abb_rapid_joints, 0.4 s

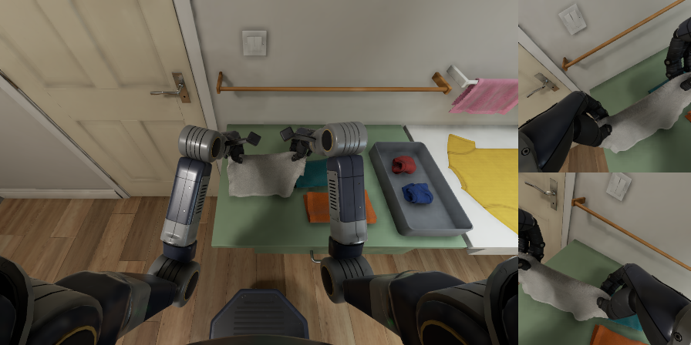R joints -10 24 3 106 4 -90 13, 517 -108 1056, 2 21 -98, 100 0 2, 2, tips 16 39 123, 21 57 125, 4 57 125, -12 50 120, -27 53 109. L joints -14 23 -3 103 0 -87 21, 517 59 1044, 2 -21 -98, -100 0 -2, 2, tips 15 -40 123, 21 -58 125, 4 -57 125, -13 -53 120, -27 -54 109. Torso joints 708. Base. Head 0 55. Camera 106 0 1559, 57 0 -82, 0 -100 0
T_ROB_R: MoveAbsJ [-10.3,23.7,2.7,106.3,3.7,-90.3,13.0], vmax, fine, tool0;
T_ROB_R: g_MoveTo 2.3;
T_ROB_R: Set_thumb [16.1,39.4,123.1];
T_ROB_R: Set_index [21.2,56.8,124.8];
T_ROB_R: Set_middle [4.2,56.6,124.8];
T_ROB_R: Set_ring [-12.0,49.5,120.0];
T_ROB_R: Set_little [-27.2,52.7,109.1];
T_ROB_L: MoveAbsJ [-14.0,23.3,-2.9,103.4,-0.1,-86.6,20.8], vmax, fine, tool0;
T_ROB_L: g_MoveTo 2.1;
T_ROB_L: Set_thumb [15.3,-40.3,123.0];
T_ROB_L: Set_index [20.5,-57.6,125.0];
T_ROB_L: Set_middle [3.8,-57.1,124.9];
T_ROB_L: Set_ring [-12.5,-53.5,120.4];
T_ROB_L: Set_little [-27.1,-53.6,109.3];
Set_torso [708.5];
Set_base [0.0,0.0,0.0];
Set_head [0.0,55.0];

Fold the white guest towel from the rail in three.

T_ROB_R: MoveAbsJ [-10.3,22.6,2.7,107.1,3.8,-90.1,13.0], vmax, fine, tool0;
T_ROB_R: g_MoveTo 0.0;
T_ROB_R: Set_thumb [18.2,59.5,114.0];
T_ROB_R: Set_index [20.3,45.2,120.0];
T_ROB_R: Set_middle [4.6,50.8,122.4];
T_ROB_R: Set_ring [-11.9,49.6,120.3];
T_ROB_R: Set_little [-27.3,52.6,109.1];
T_ROB_L: MoveAbsJ [-14.1,22.7,-2.9,103.8,-0.1,-87.0,21.1], vmax, fine, tool0;
T_ROB_L: g_MoveTo 0.0;
T_ROB_L: Set_thumb [17.6,-60.1,114.3];
T_ROB_L: Set_index [20.0,-45.3,120.1];
T_ROB_L: Set_middle [4.2,-50.8,122.1];
T_ROB_L: Set_ring [-12.4,-53.1,120.3];
T_ROB_L: Set_little [-27.2,-53.8,109.3];
Set_base [-0.2,0.0,0.0];
